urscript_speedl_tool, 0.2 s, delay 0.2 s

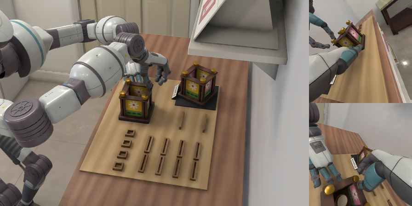R -1 973 1357, 0 100 2, 84 -1 54, 28, tips 15 34 152, 34 83 155, 9 83 155. L -74 1114 1502, 18 98 -5, -20 9 98, 35, tips 73 -128 92, 37 -177 119, 6 -190 126. Base. Camera 1114, 0 62 78, 100 0 0

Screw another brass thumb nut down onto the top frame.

speedl(in_tool([0.014, -0.017, 0.003, 0.00, 0.00, 0.00]), a=5) # right
rq_move(186) # right
set_thumb([0.014, 0.006, -0.001]) # right
set_index([0.000, 0.000, 0.000]) # right
set_middle([0.000, 0.000, 0.000]) # right
speedl(in_tool([0.000, 0.000, 0.000, 0.00, 0.00, 0.00]), a=5) # left
rq_move(185) # left
set_thumb([0.000, 0.000, 0.000]) # left
set_index([0.000, 0.000, 0.000]) # left
set_middle([0.000, 0.000, 0.000]) # left
set_base([0.000, 0.000, 0.00])
